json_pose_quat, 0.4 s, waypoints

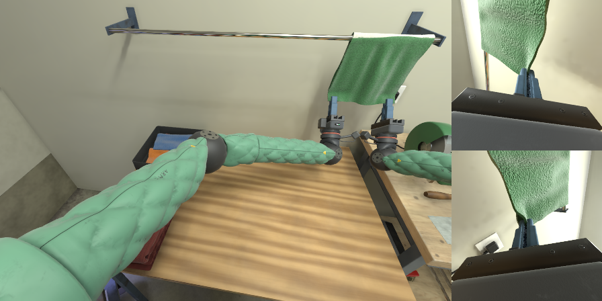R 837 -605 1155, 70 -11 71, -70 11 71, 3. L 874 -421 1147, 70 -11 71, 70 -10 -71, 3. Base. Head 0 41. Camera 149 -10 1532, 75 1 -66, 0 -100 -1
{"right": {"position": [0.837, -0.605, 1.155], "rotation": [0.701, 0.291, 0.248, 0.602], "gripper": 0.003}, "left": {"position": [0.874, -0.421, 1.147], "rotation": [0.603, -0.249, 0.292, -0.699], "gripper": 0.003}, "base": [0.000, 0.000, 0.000], "head": [0.002, 0.716]}

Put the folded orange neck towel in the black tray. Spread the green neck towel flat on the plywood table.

{"right": {"position": [0.835, -0.604, 1.156], "rotation": [0.697, 0.287, 0.251, 0.607], "gripper": 0.000}, "left": {"position": [0.875, -0.422, 1.147], "rotation": [0.604, -0.251, 0.289, -0.698]}, "head": [0.005, 0.717]}
